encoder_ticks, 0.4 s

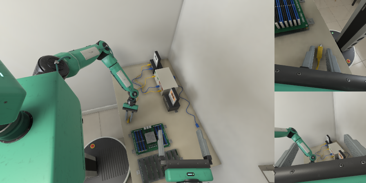R joints 31 29 -4 132 -87 67 -16, 472 -111 595, 25 96 -7, 97 -25 0, 110. L joints 48 51 -103 90 -51 46 -116, 349 186 19, -38 -70 -61, -88 48 -1, 27. Torso joints 883. Base. Camera 317 -176 1019, 14 50 -85, 96 -26 0
2398,2376,2001,3550,1063,2815,1868,110,2593,2623,871,3076,1465,2569,724,27,883,0,0,2048

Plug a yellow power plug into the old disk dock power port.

2398,2376,2000,3548,1063,2814,1867,110,2580,2610,876,3056,1467,2567,713,27,883,0,0,2048
